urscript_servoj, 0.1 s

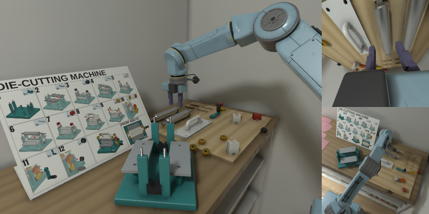R joints 28 45 33 71 -53 85 -103, 657 -130 104, -1 -8 -100, 100 -8 0, 42. Torso joints 453. Base. Camera 227 464 336, 64 -70 -32, -75 -66 -3
servoj([0.4941, 0.7794, 0.5797, 1.2472, -0.9283, 1.4832, -1.8053])
rq_move(107)
set_torso([0.453])
set_base([0.000, 0.000, 0.0000])

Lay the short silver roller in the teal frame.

servoj([0.5054, 0.8200, 0.5746, 1.2297, -0.9449, 1.4526, -1.8652])
